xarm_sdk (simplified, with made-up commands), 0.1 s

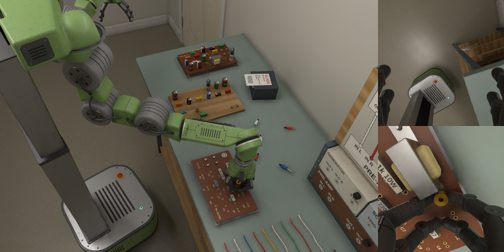R 384 -571 43, -6 -5 -100, 72 -70 0, 16, tips 18 -15 146, 18 16 146, -18 8 144, -18 -7 144. L 441 446 191, 0 0 -100, 80 -60 0, 126, tips 18 74 147, 18 -74 147, -18 -74 147, -18 74 147. Base. Camera -103 -962 1124, 36 52 -77, 82 -58 -1
right.set_servo_cartesian([383.8, -571.1, 43.3, -179.8, 4.5, 45.7])
right.set_gripper_position(105)
right.move_thumb(18.3, -15.2, 146.5)
right.move_index(18.4, 16.4, 146.5)
right.move_middle(-18.4, 7.9, 144.2)
right.move_ring(-18.4, -7.2, 144.3)
left.set_servo_cartesian([440.8, 446.5, 190.8, -179.9, -0.2, 53.5])
left.set_gripper_position(850)
left.move_thumb(18.4, 74.0, 146.6)
left.move_index(18.4, -74.1, 146.5)
left.move_middle(-18.4, -74.1, 146.5)
left.move_ring(-18.4, 74.1, 146.5)
base.move(0.0, 0.0, 0.0)

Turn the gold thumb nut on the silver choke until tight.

right.set_servo_cartesian([391.0, -575.8, 43.6, -180.3, 4.6, 73.6])
right.set_gripper_position(140)
right.move_thumb(18.3, -18.2, 146.4)
right.move_index(18.4, 19.4, 146.4)
right.move_middle(-18.4, 10.9, 144.2)
right.move_ring(-18.4, -10.2, 144.3)
left.set_servo_cartesian([440.8, 446.3, 190.9, -179.9, -0.1, 53.5])
base.move(0.1, 0.0, 0.0)
